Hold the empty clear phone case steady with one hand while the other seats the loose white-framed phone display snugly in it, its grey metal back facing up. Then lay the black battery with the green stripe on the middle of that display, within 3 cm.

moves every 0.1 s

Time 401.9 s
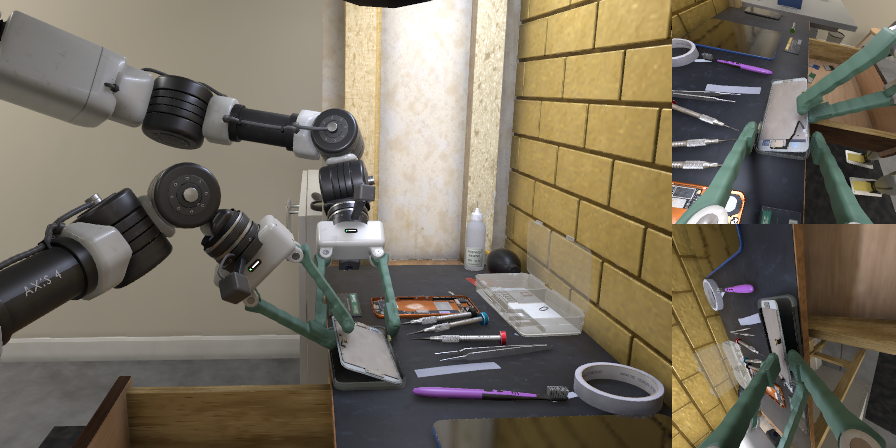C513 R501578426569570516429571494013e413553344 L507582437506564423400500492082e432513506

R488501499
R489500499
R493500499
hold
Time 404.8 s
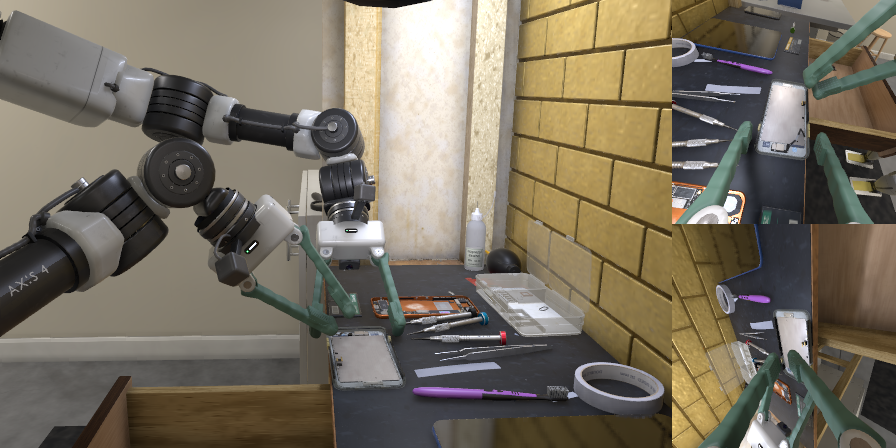C513 R501570417569570519430571491013e414555336 L507582437506564423400500492096e432512506

R485487454500494500500 L499485500
R485486454500493500500 L499473502499497501500e493490521
R486487458500494500500 L495470505495489505500
R487488462500495500500 L489474508491482509500
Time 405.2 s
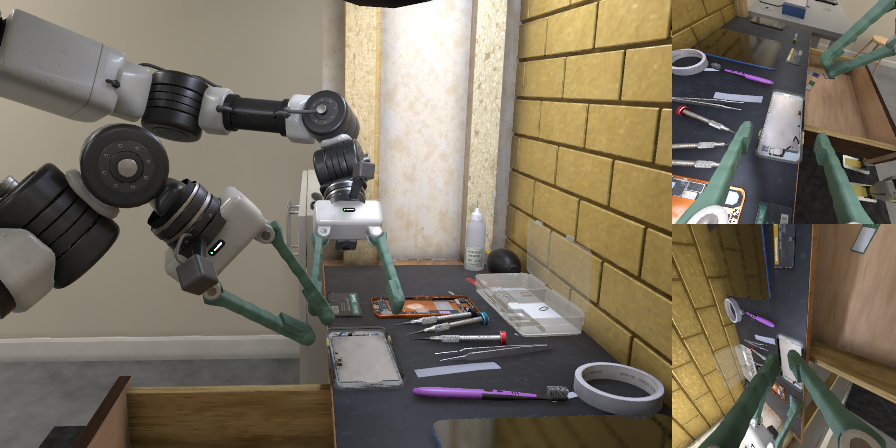C513 R495564400566570525431571486013e401564326 L507574437508563423401498488096e428511515

R488488463500495500500 L488478513488476511500
R487488460499494500500e466512518 L488481514486473513500
R488490463499495500500e474508519 L486484515485471514500
R492493473500497500500e484504515 L486486515485470514500
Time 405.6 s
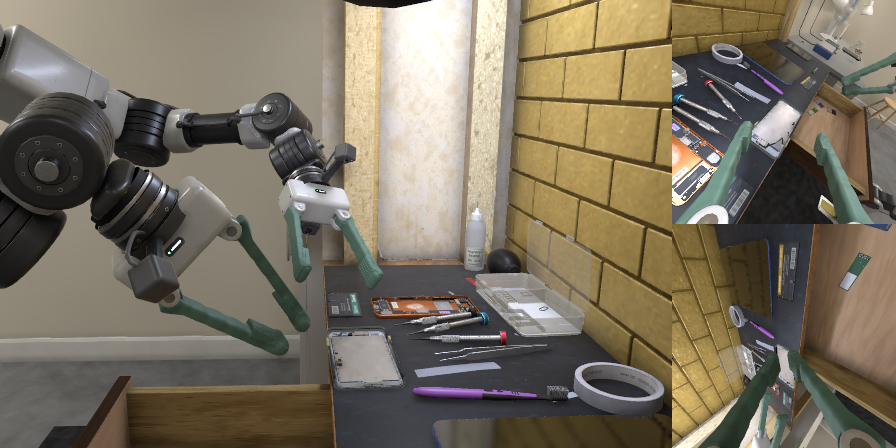C513 R489559383564570531432571479013e385570334 L501565442527553419413476456096e408524530

R496496484e493501507 L487487516485470514500
R499497493499500500500e498500501 L489489517485470514500
R500500497e501500497 L491492517485471514500
Re502500497 L492494517485471513500
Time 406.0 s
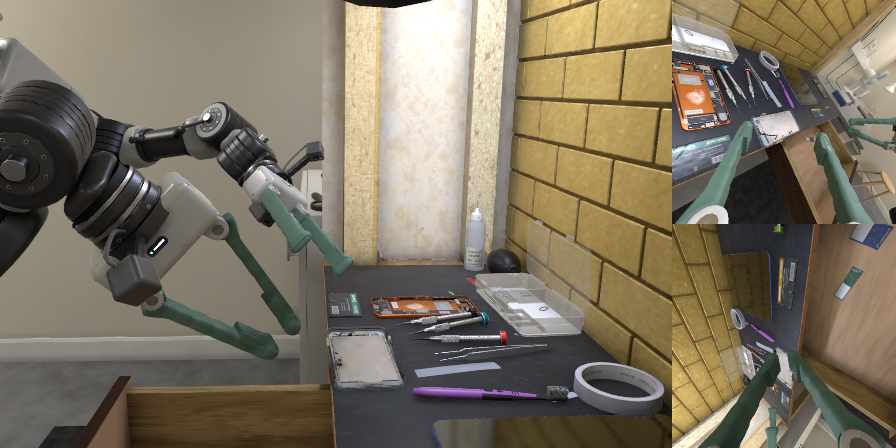C513 R487557376563570532433571478013e383570337 L495559451554544429453446431096e387533538

L494496518485470513500
R500500500 L495499518485470514500
L498502519486471514500
L500505520486471514500
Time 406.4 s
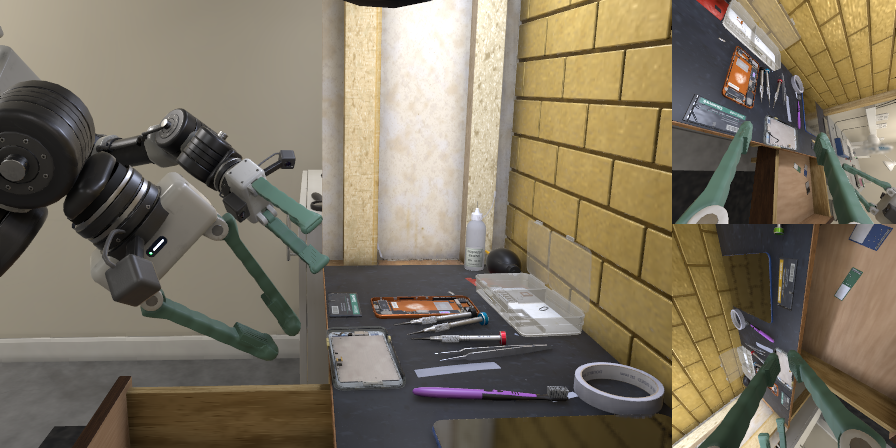C513 R487557376563570532433571478013e383570336 L493558459573544448498425433096e374538540

R500500500 L502507520486470514500
L503510520486470514500
L504514520486471514500
L504519520487471514500
